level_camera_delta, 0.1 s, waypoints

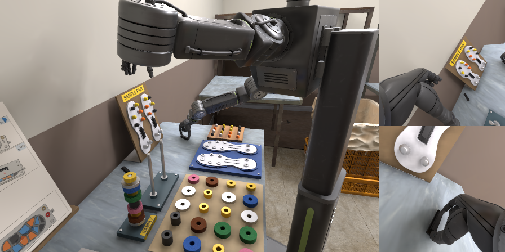R -41 556 1143, -1 100 0, -67 -1 74, 27, tips 13 13 104, 13 69 105, 5 37 58, -8 34 52, -18 33 47. L -165 137 770, 0 100 0, 76 0 -65, 81, tips 13 10 103, 18 -89 104, 3 -90 105, -11 -90 102, -24 -88 86. Base. Camera 572, -1 40 92, 100 3 0

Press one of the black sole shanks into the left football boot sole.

R500502500500500499485t501510499i501488499m500500496r500500497l500500497 L499500500500500500500 B500500500
